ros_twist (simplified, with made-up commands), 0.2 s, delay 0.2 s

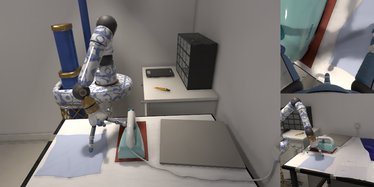R 125 -448 37, 39 -7 -92, -91 13 -40, 142, tips 0 -111 126, 95 55 129, -95 55 129. Camera 286 -1172 618, 0 90 -45, 100 -1 -4

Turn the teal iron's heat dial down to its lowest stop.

twist: {linear: {x: 0.031, y: -0.015, z: 0.000}, angular: {x: 0.01, y: 0.02, z: 0.00}}
gripper: {position: 0.142}
thumb: {thumb_x: 0.000, thumb_y: 0.005, thumb_z: 0.000}
index: {index_x: 0.000, index_y: 0.000, index_z: 0.000}
middle: {middle_x: 0.000, middle_y: 0.000, middle_z: 0.000}
